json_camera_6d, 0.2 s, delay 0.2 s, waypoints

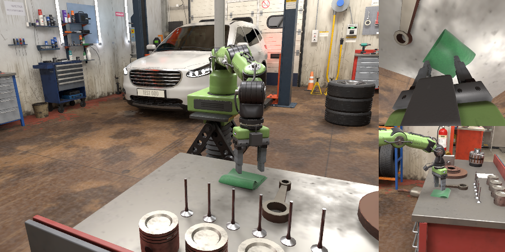R 180 124 857, 2 98 21, -98 6 -18, 59. Camera 410, -3 -96 -29
{"arm": {"position": [0.180, 0.124, 0.857], "rotation": [0.190, 0.203, -0.961, -0.982, 0.055, -0.182], "gripper": 0.059}}

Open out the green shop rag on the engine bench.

{"arm": {"position": [0.181, 0.147, 0.863], "rotation": [0.195, 0.194, -0.962, -0.981, 0.054, -0.188], "gripper": 0.059}}
